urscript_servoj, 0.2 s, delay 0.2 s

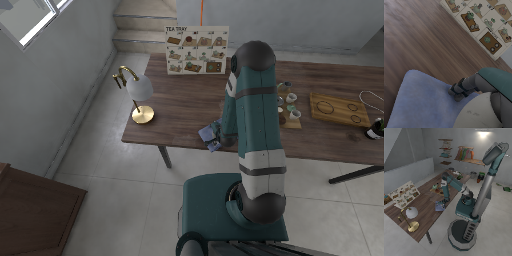R joints -5 51 140 -51 1, 436 50 24, 5 1 -100, 100 8 5, 96, tips 19 -7 123, 21 106 124, 5 107 125. Torso joints 663. Base. Head 0 60. Camera 6 173 847, 50 0 -87, 0 -100 0
servoj([-0.0905, 0.8871, 2.4445, -0.8825, 0.0094])
rq_move(0)
set_thumb([0.019, -0.007, 0.123])
set_index([0.021, 0.106, 0.124])
set_middle([0.005, 0.107, 0.125])
set_torso([0.663])
set_base([0.000, 0.000, 0.0000])
set_head([0.0017, 1.0466])

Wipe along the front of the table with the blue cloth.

servoj([0.0844, 0.9078, 2.3642, -0.8790, -0.0009])
set_thumb([0.014, -0.007, 0.123])
set_middle([0.004, 0.106, 0.125])
